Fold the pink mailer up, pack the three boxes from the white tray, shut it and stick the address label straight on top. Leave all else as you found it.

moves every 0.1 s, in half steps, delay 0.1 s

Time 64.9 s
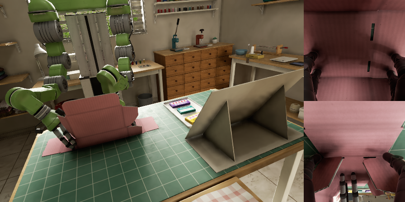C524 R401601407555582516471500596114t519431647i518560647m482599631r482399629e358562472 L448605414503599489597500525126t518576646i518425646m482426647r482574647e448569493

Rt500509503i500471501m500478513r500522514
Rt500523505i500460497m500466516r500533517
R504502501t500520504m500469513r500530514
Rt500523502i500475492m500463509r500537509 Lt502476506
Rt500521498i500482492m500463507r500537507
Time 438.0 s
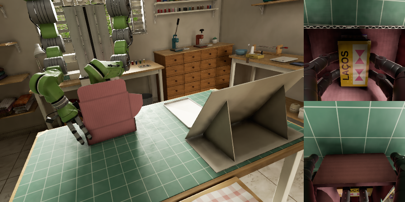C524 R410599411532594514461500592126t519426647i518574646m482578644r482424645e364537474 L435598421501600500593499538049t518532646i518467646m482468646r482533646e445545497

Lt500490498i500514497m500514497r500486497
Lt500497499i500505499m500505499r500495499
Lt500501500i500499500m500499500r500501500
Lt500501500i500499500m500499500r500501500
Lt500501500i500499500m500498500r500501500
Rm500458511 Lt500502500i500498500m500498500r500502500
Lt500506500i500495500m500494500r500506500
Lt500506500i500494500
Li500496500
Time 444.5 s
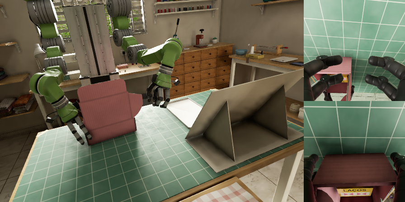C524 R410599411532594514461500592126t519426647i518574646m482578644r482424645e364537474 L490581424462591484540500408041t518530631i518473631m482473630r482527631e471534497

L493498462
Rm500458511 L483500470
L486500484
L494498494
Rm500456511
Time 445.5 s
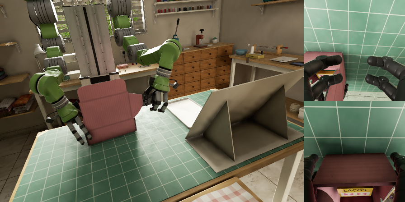C524 R410599410532594514461500592126t519426647i518574646m482580643r482424645e364537474 L487581414463591483540500408040t518528630i518472631m482472630r482528631e471533491

L464500494
Rm500454511 L466502506
R503520509 L467504516m500499502
L470504523m500500503
L472502527m500502502
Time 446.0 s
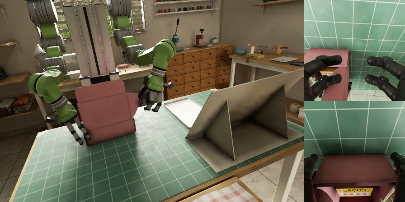C524 R409599410533594513463500593126t519426647i518574646m482580644r482424645e363538475 L480581416462591484539500408040t518528630i518472631m482470630r482528631e468534493

Rm500454510 L470500528
L465500525m500502500
Rm500454510 L458500519
L453502512m500501500
L452500502
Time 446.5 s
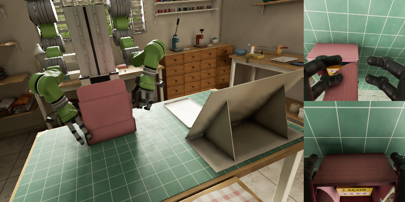C524 R410599411532594513461500592126t519426647i518574646m482578644r482424645e364537475 L471581422463591483540499408040t518528630i518472631m482473631r482528631e462538500

L452500492
L458500483m500499500
Rm500456510 L463500475m500498500
L469500467m500498500
L477500459m500498500
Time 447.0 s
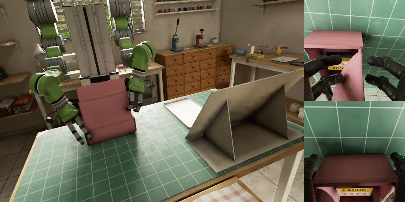C524 R410599411532594514461500592126t519426647i518574646m482578644r482424645e364537474 L460581418463592484540500408040t518528630i518472631m482473631r482528631e459539500

L488498462
L499498468m500500499
Rm500457510 L505500477
L505500485
L504500492m500502499
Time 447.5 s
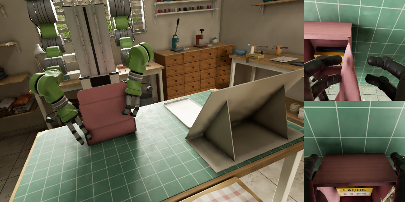C524 R410599410532594514461500592126t519426647i518574646m482578644r482424645e364537474 L459581411463591484540500408040t518528630i518472631m482470631r482528631e460537493

L502500499
L501500515m500503499
L503500531m500504500
Rm500458511 L507500538
L515500535
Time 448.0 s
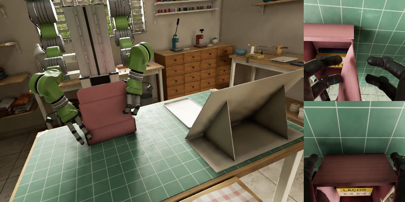C524 R410599410532594514461500592126t519426647i518574646m482578644r482424645e364537474 L459581414463591483540499408040t518528630i518472631m482471630r482528631e459538495

L523500528m500503500
L527500522
Rm500456511 L528502520
L531500516
L538494518502500499500m500500499
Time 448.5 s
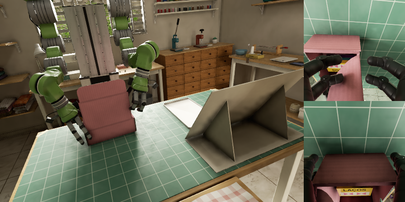C524 R410599410532594513461500592126t519426647i518574646m482580644r482424645e364537474 L466581420463591483540499408040t518528630i518472631m482474631r482528631e460539500

Rm500455511 L541482519503500497500m500498500
L531446514505500490500
L515412507507500485500
L506394504508500482500
Rm500454510 L500392500508500480500
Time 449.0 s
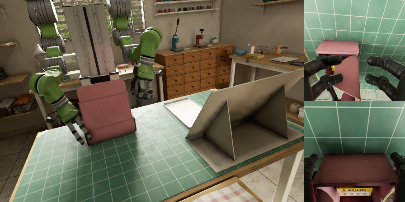C524 R410599410532594513461500592126t519426647i518574646m482580644r482424645e364537474 L474571424469594486540499408040t518528630i518472631m482473631r482528631e462534500

L490394484501500474500
Rm500454510 L480398467494498466500
L472404457489496464500
L467412450486496462500
Rm500456510 L449438446480498467500
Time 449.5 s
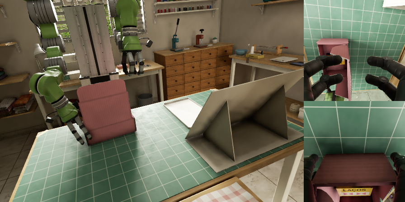C524 R410599411532594514461500592126t519426647i518574646m482578644r482424645e364537474 L471541417498598482540484410040t518528630i518472631m482473631r482528631e458518494

L430468442476498475500
L416494443474500482500
L418506449474500488500
Rm500457510 L446508468483500493500
L480504490
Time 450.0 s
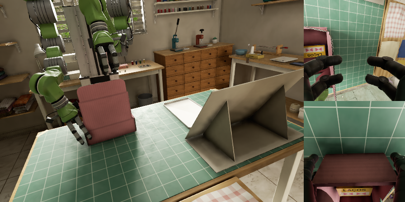C524 R410599411532594514461500592126t519426647i518574646m482578644r482424645e364537474 L452535402517591463536459416040t518528630i518472631m482473631r482528631e447522488

hold
L503502501
L508500504501500502500
L540494524511500507500
Rm500458510 L574492546521500512500
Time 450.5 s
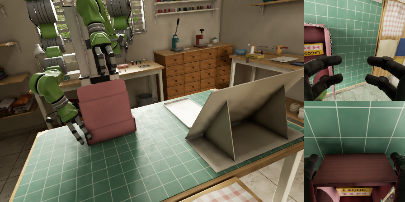C524 R410599411532594514461500592126t519426647i518574646m482578644r482424645e364537474 L453535402517591462536459416040t518528630i518472631m482473631r482528631e446524488

L587502558525502517500
L581520560527502522500
Re499510509 L561552557523504530500e539474533
Rm500458511 L540580553520504538500e536504534
Re497512510 L530596547515502537500e530536525
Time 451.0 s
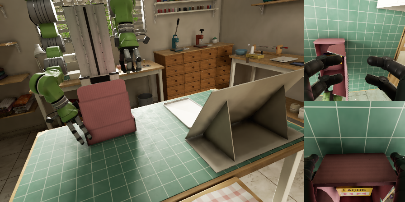C524 R410599411532594514461500592126t519426647i518574646m482578644r482424645e364538474 L471542417496598482540485409040t518528630i518472631m482473631r482528631e456516493

Rm500458511 L524600536510502535500
L518602519502502529500
L513608506495502523500
Rm500456511 L510610499492500518500
Rr500539509 L507602495491498516500
